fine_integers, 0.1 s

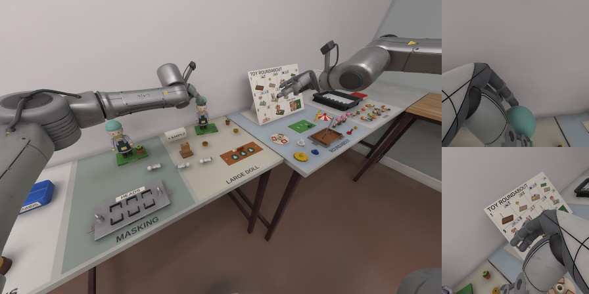R 686 -317 271, 47 66 -58, 82 -58 0, 63, tips 12 11 133, 26 90 135, 6 91 135, -11 43 71. L 881 -4 180, 30 -64 -71, -88 -47 5, 33, tips 12 -13 134, 16 -77 136, 7 -48 68, -11 -47 60. Base. Camera 141 -13 464, 77 -10 -63, -13 -99 0
68601,-31661,27102,-21947,-11348,-11301,6333,1213,1091,13346,2607,9027,13544,644,9062,13515,-1088,4340,7149,88136,-355,18036,22105,-12923,8709,3322,1242,-1306,13404,1638,-7659,13552,673,-4837,6772,-1147,-4690,6015,0,0,0

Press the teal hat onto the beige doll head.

68595,-31676,27116,-21952,-11354,-11302,6357,1238,1054,13336,2605,9039,13545,640,9135,13516,-1089,4339,7158,88100,-239,17729,22105,-12930,8726,1812,1144,-3313,13101,1889,-5882,13141,673,-4772,6809,-1150,-4639,6006,5,-3,-5
